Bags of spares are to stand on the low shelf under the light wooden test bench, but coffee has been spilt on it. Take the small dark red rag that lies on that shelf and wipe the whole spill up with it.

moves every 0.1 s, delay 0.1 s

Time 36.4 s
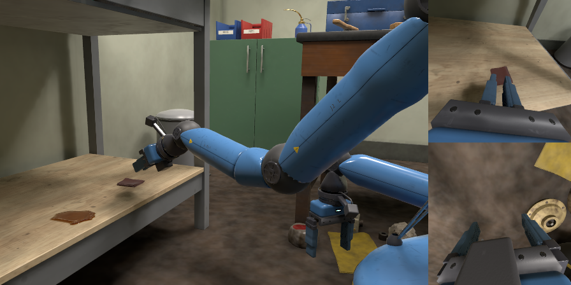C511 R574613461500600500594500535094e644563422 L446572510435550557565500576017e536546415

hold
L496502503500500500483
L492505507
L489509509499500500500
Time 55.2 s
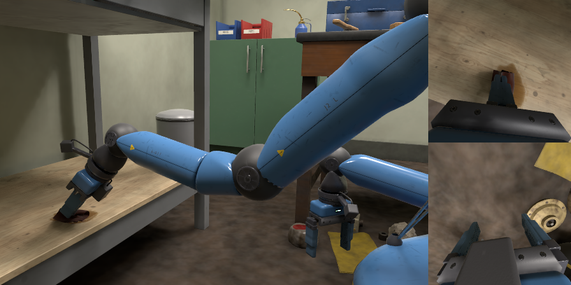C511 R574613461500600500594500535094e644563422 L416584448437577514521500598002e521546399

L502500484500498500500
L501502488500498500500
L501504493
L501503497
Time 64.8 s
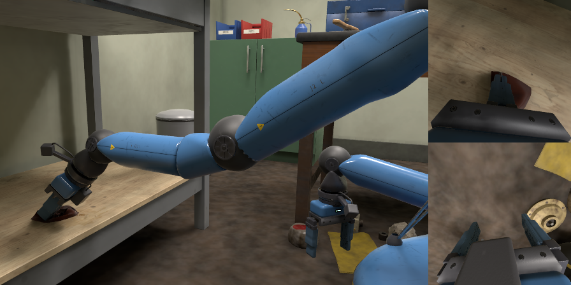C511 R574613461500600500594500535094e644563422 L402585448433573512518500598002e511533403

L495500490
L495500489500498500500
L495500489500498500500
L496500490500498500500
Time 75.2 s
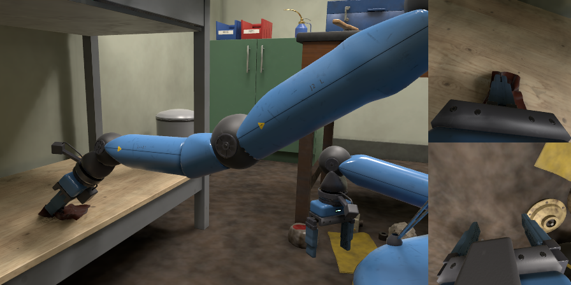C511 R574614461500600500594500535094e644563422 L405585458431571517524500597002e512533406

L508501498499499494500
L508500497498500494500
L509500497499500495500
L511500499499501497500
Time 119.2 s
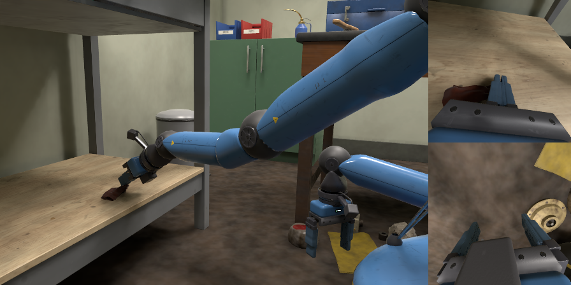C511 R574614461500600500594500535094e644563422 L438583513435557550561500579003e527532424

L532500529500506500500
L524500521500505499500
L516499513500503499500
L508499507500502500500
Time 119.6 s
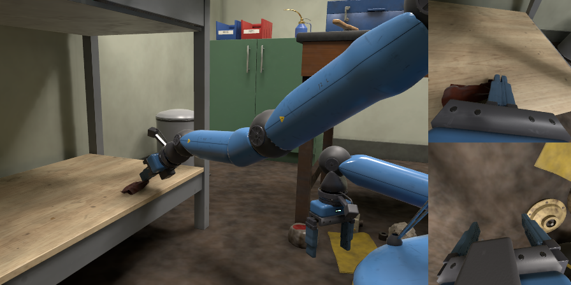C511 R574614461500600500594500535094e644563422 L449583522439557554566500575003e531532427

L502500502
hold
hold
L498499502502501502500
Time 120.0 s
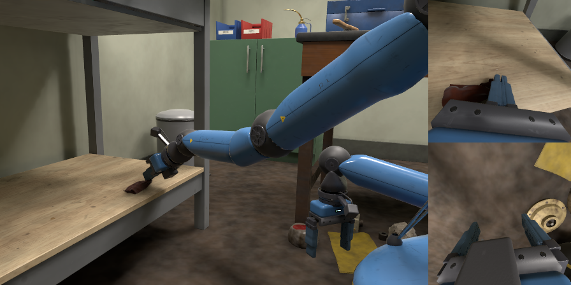C511 R574614461500600500594500535094e644563422 L450583523439557555567500574003e532532427

L496499505503502504500
L495498506504503504500
L495498505504503504529
L497499503
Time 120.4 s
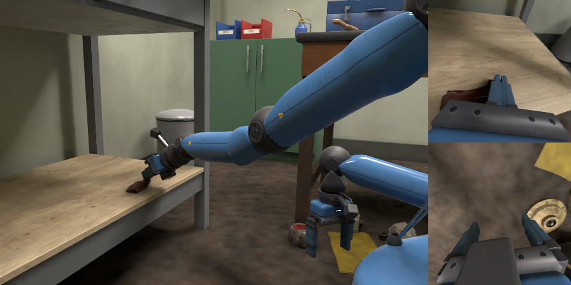C511 R574614461500600500594500535094e644563422 L448583525438550560570500572003e530530428

hold
hold
hold
hold
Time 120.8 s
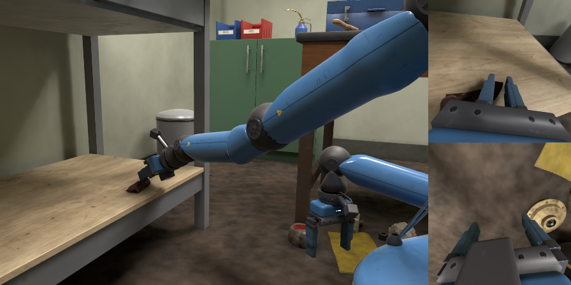C511 R574614461500600500594500535094e644563422 L448583525438550560570500572032e530529429

L500497500
L501488498499499499500
L503478496498498497524
L504475495498498497500
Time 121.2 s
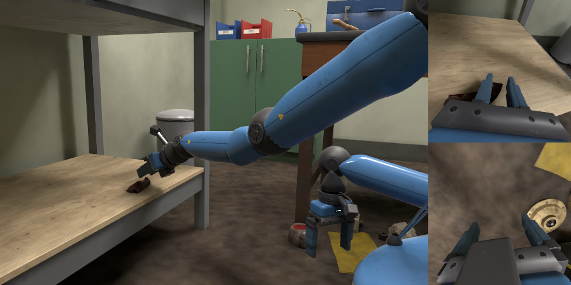C511 R574614461500600500594500535094e644563422 L448576524438553558568499573032e531533427

L504476492498498498540
L506475482498496498540
L510472471498495497540
L513474464497495496540
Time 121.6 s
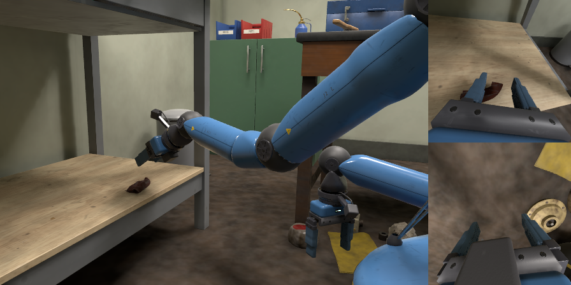C511 R574614461500600500594500535094e644563423 L451566516437556554565499576069e536542421

L515478460497495496500
L516482457497495497500
L516485455497495497500
L516487455498494496500
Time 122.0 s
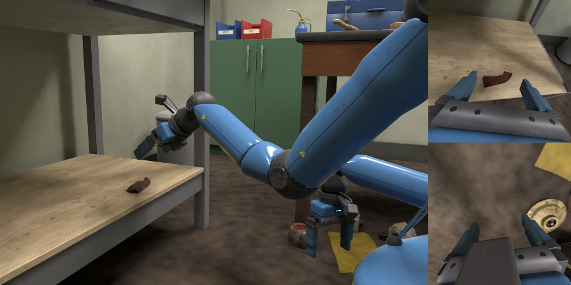C511 R574614461500600500594500535094e644563422 L458557498437562547559499581094e541551412

L516488455497494496500
L516490455497494497500
L516491454497494497500
L517492454497495496500
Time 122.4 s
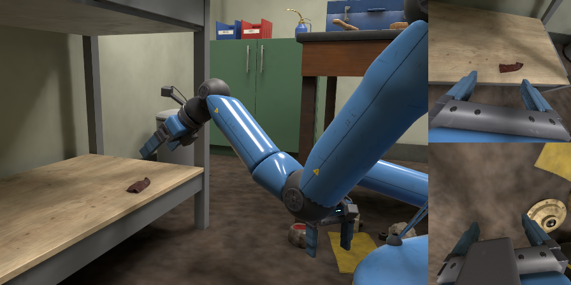C511 R574614461500600500594500535094e644563422 L466553477437566539552499585094e546558403

L516492455497495496500
L512495465498496497500
L507497479498497498500
L503499490
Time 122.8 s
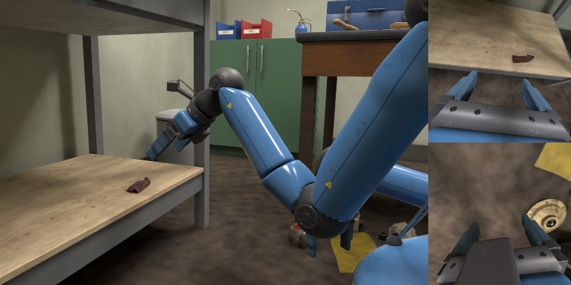C511 R574613461500600500594500535094e644563422 L472550462438570534548500588094e548561397

hold
hold
hold
hold
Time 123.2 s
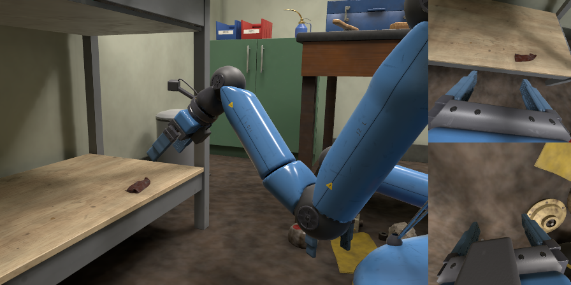C511 R574614461500600500594500535094e644563422 L472550462438571533547500588094e548561397

hold
hold
hold
hold
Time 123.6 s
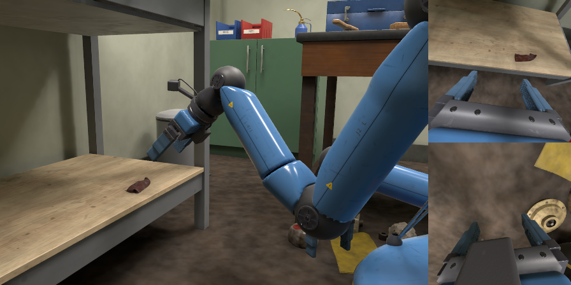C511 R574614461500600500594500535094e644563422 L472550462438571533547500588094e548561397

hold
hold
hold
hold
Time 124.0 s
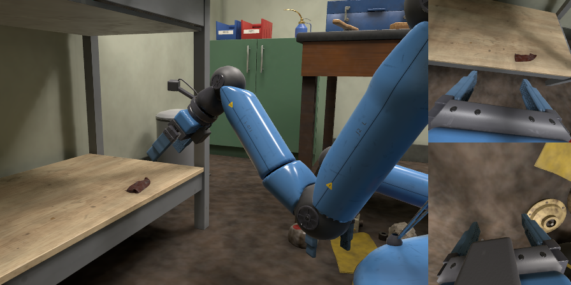C511 R574614461500600500594500535094e644563422 L472550462438571533547500588094e548561397

hold
hold
hold
hold
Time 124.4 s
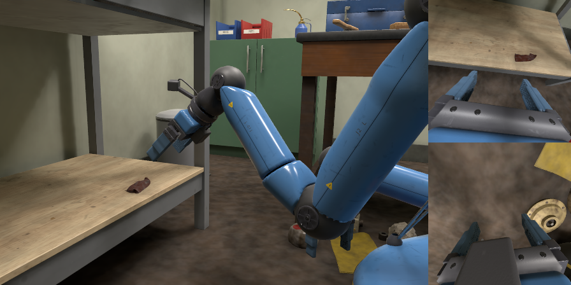C511 R574614461500600500594500535094e644563422 L472550462438571533547500588094e548561397

done
